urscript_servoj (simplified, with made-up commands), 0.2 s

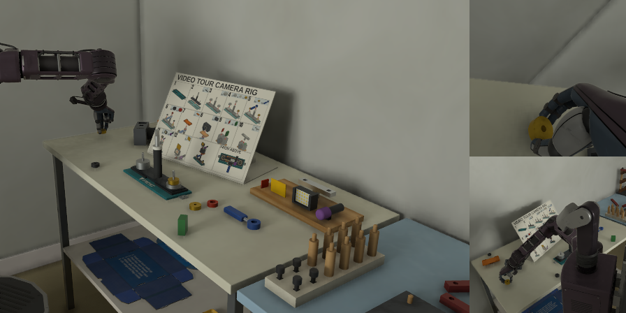R joints 90 47 -118 98 -131 37 -119, 553 -172 38, 0 0 -100, 96 27 0, 26, tips 13 20 104, 20 58 105, 5 59 105, -8 34 48, -18 33 44. Torso joints 584. Base. Camera -1014 -1351 636, 87 35 -34, 38 -92 3
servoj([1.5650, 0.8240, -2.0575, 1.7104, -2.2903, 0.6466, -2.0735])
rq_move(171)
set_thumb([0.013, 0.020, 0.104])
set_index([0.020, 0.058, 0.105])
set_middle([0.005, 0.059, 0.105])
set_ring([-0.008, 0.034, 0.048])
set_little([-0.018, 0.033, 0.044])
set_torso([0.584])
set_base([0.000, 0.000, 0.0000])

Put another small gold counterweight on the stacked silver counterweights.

servoj([1.6600, 0.7320, -2.0553, 1.6979, -2.1730, 0.7126, -2.0823])
rq_move(218)
set_thumb([0.014, 0.035, 0.101])
set_index([0.019, 0.050, 0.103])
set_middle([0.005, 0.051, 0.103])
set_little([-0.018, 0.034, 0.044])
